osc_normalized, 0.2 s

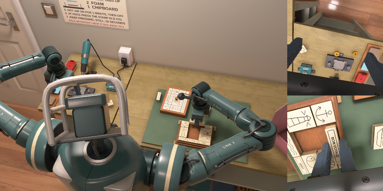R 436 -254 72, 0 0 -100, 100 1 0, 16. L 343 309 238, 0 0 -100, 0 100 0, 110. Base. Camera -354 -290 1183, 61 22 -77, 27 -96 -6

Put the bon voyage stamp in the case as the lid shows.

[-0.002, 0.000, -0.014, 0.000, 0.000, 0.000, 0.81, 0.000, 0.000, 0.000, 0.000, 0.000, 0.000, -1.00, 0.000, 0.000, 0.000]
